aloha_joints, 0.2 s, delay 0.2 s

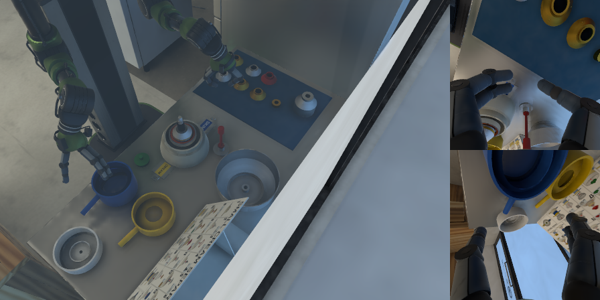R joints 21 -15 127 -37 -100 -46, 396 -435 944, 54 -36 -76, 80 51 32, 126, tips 0 -75 146, 12 74 147, -12 74 147. L joints -19 -2 111 -28 -79 -136, 488 137 895, 2 0 -100, 89 46 1, 36, tips 0 27 130, 12 -26 131, -12 -26 131. Torso joints 677. Base. Camera 1004 -580 1844, -31 44 -85, 81 58 1
[-0.327, -0.038, 1.939, -0.491, -1.382, -2.369, 0.29, 0.000, 0.027, 0.130, 0.012, -0.026, 0.131, -0.012, -0.026, 0.131, 0.374, -0.267, 2.213, -0.649, -1.744, -0.802, 1.00, 0.000, -0.075, 0.146, 0.012, 0.074, 0.147, -0.012, 0.074, 0.147, 0.677, 0.000, 0.000, 0.000]

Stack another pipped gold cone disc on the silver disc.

[-0.054, -0.106, 1.870, -0.371, -1.157, -2.556, 0.28, 0.000, 0.027, 0.130, 0.012, -0.026, 0.131, -0.012, -0.026, 0.131, 0.373, -0.267, 2.212, -0.650, -1.744, -0.801, 1.00, 0.000, -0.075, 0.146, 0.012, 0.074, 0.147, -0.012, 0.074, 0.147, 0.677, 0.000, 0.000, 0.000]
